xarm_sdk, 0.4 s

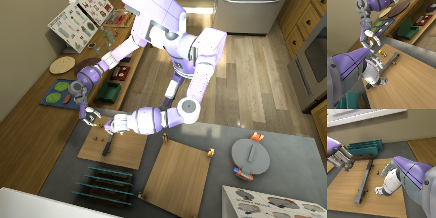R 602 -208 854, -25 61 -76, 96 26 -11, 22, tips 15 21 124, 15 73 125, 6 43 74, -10 40 66. L 580 -40 872, 5 0 -100, -14 99 0, 31, tips 15 -24 124, 21 -70 125, 4 -70 126, -12 -70 122. Base. Camera 700 434 1654, -41 -38 -83, -60 80 -7
right.set_servo_cartesian([601.9, -208.1, 853.5, -171.5, -40.2, 99.5])
right.set_gripper_position(197)
right.move_thumb(14.9, 21.0, 124.1)
right.move_index(15.2, 73.2, 125.2)
right.move_middle(6.4, 43.3, 74.2)
right.move_ring(-10.2, 40.1, 66.2)
left.set_servo_cartesian([580.4, -39.6, 871.8, -179.8, 2.6, -171.8])
left.set_gripper_position(274)
left.move_thumb(14.8, -23.9, 124.2)
left.move_index(20.8, -70.1, 125.0)
left.move_middle(4.0, -69.5, 125.5)
left.move_ring(-12.3, -70.0, 121.5)
base.move(0.0, 0.0, 0.0)

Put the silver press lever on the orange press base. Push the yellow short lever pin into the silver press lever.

right.set_servo_cartesian([610.4, -231.1, 841.9, -178.8, -38.4, 111.0])
right.set_gripper_position(198)
right.move_thumb(15.0, 21.4, 124.1)
right.move_index(15.1, 72.9, 125.2)
right.move_middle(6.4, 43.3, 74.3)
right.move_ring(-10.2, 40.1, 66.3)
left.set_servo_cartesian([610.6, -87.4, 849.6, -179.9, 3.0, -157.6])
left.set_gripper_position(277)
left.move_thumb(14.7, -24.0, 124.2)
left.move_middle(4.1, -69.6, 125.5)
left.move_ring(-12.3, -69.7, 121.5)
base.move(-0.1, 0.0, 0.0)
